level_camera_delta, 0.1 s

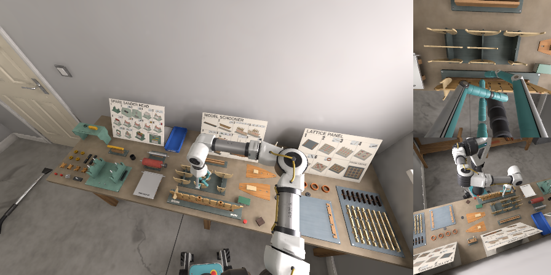R -39 891 389, 0 100 1, 76 1 -65, 40, tips 0 53 154, 12 7 199, -11 7 199. Camera 1034, 0 78 62, 100 0 0

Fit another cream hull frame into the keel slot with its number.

R524507510500476499499t500500500i500500500m500500500
